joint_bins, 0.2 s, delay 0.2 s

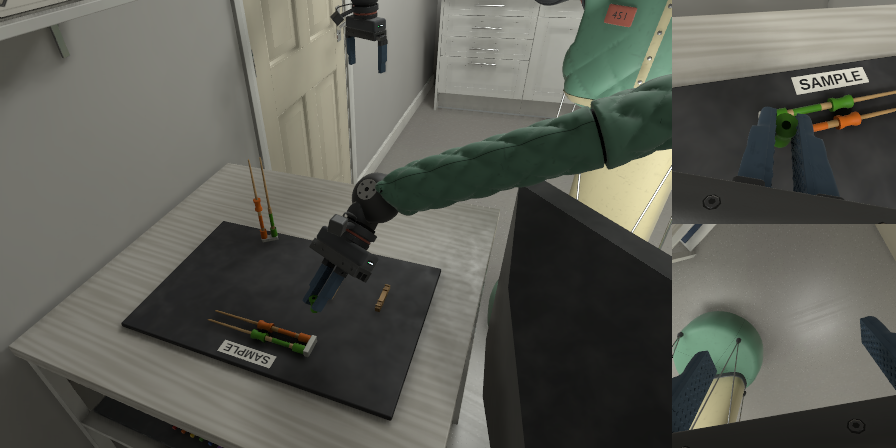R joints 1 122 -17 129 -72 59 -151, 511 -535 1098, 0 0 -100, 0 -100 0, 110. L joints 89 8 -115 64 -136 50 88, 1081 -67 927, 77 4 -64, 5 -100 0, 13. Torso joints 730. Base. Camera 1372 389 1492, -49 -64 -60, -76 64 -6

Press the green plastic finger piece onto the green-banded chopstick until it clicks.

127 128 128 128 127 127 128 255 134 124 128 136 132 124 121 0 130 128 128 128
